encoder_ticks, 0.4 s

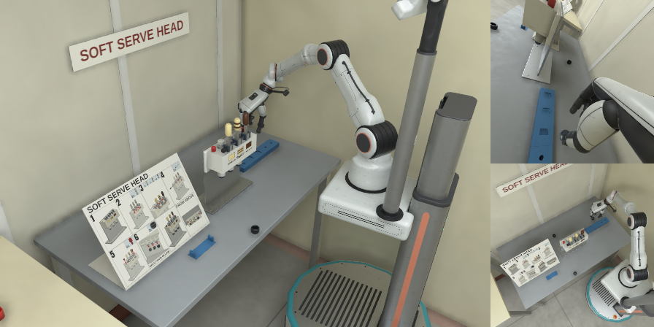R joints 30 45 78 21 75 -130, 667 -198 127, -2 1 -100, 53 85 0, 27, tips 21 33 177, 21 101 178, 9 62 106, -14 57 94, -30 55 84. Torso joints 528. Base. Camera -223 1450 1128, 41 -74 -53, -87 -50 1
2391,2563,2934,2287,2902,564,27,21,33,177,21,101,178,9,62,106,-14,57,94,-30,55,84,528,0,0,2048

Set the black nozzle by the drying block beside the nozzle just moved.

2392,2703,2774,2301,2881,601,27,21,32,177,21,100,178,9,62,105,-14,57,93,-30,56,83,528,0,0,2048
